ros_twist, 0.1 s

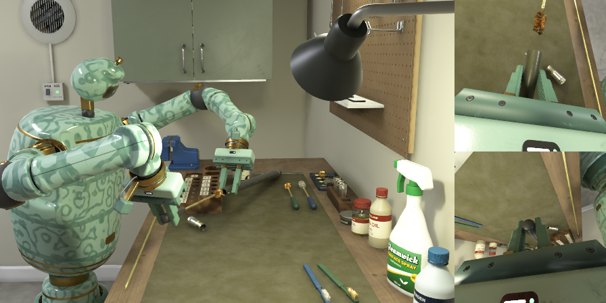R 521 -401 1056, 5 53 -85, -100 8 -1, 19. L 550 -23 1013, -3 -63 -78, -100 7 -1, 28. Base. Camera 892 -1304 1397, -25 95 -20, 97 26 -1

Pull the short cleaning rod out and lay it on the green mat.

right_twist: {linear: {x: 0.190, y: 0.019, z: -0.120}, angular: {x: 0.12, y: -0.13, z: -0.32}}
right_gripper: {position: 0.000}
left_twist: {linear: {x: -0.004, y: -0.012, z: -0.085}, angular: {x: 0.20, y: 0.01, z: 0.00}}
left_gripper: {position: 0.000}
cmd_vel: {linear: {x: 0.000, y: 0.000}, angular: {z: 0.00}}
